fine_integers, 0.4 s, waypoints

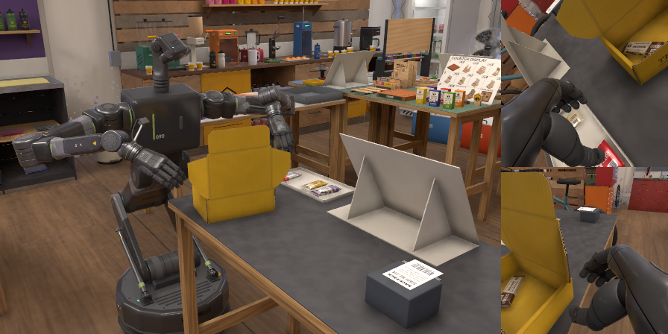R 525 -154 148, 12 65 -75, 98 6 21, 44, tips 15 18 124, 21 76 125, 4 77 126, -13 76 122, -28 79 109. L 436 287 130, 0 0 -100, -98 21 0, 72, tips 15 -3 124, 21 -90 125, 4 -90 125, -12 -92 121, -28 -93 108. Base. Camera 1794 -678 643, -80 50 -32, 53 84 -2
52495,-15421,14832,-17301,-19943,-8622,4387,1466,1752,12404,2067,7606,12521,362,7671,12555,-1260,7637,12188,-2761,7855,10930,43649,28703,12959,19750,-24406,-6,7232,1501,-310,12449,2112,-9040,12528,380,-9043,12511,-1248,-9165,12139,-2758,-9303,10778,0,0,0

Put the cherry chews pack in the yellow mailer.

52477,-15397,14844,-17305,-19953,-8629,4396,1473,1795,12405,2092,7567,12518,365,7676,12551,-1258,7591,12185,-2767,7819,10930,41050,35520,5963,23528,-20833,-81,7261,1503,-452,12448,2110,-8951,12527,384,-9053,12511,-1246,-9068,12140,-2756,-9324,10821,3,10,1
